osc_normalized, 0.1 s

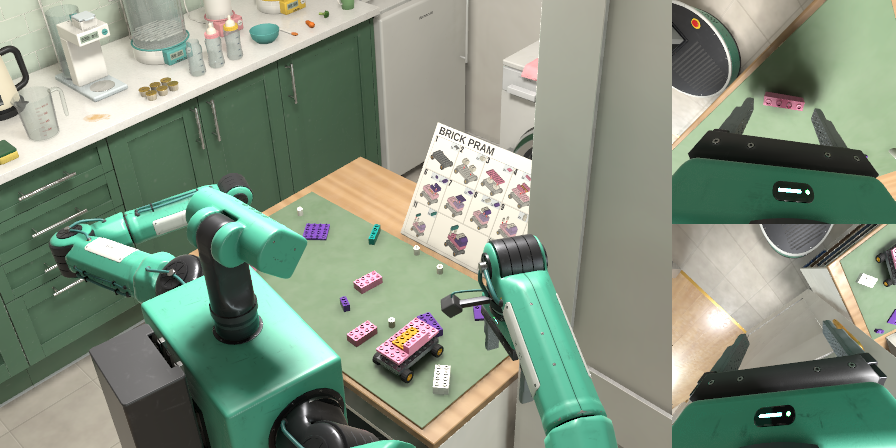R 364 -291 352, 0 0 -100, 30 96 0, 110. L 321 561 53, 1 -1 -100, 65 76 0, 86. Base. Camera -309 -966 1314, 41 70 -58, 83 -55 -8

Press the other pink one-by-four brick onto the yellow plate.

[0.000, 0.000, 0.000, 0.000, 0.000, 0.000, -1.00, 0.000, 0.000, 0.000, 0.000, 0.000, 0.000, -0.57, 0.000, 0.000, 0.000]
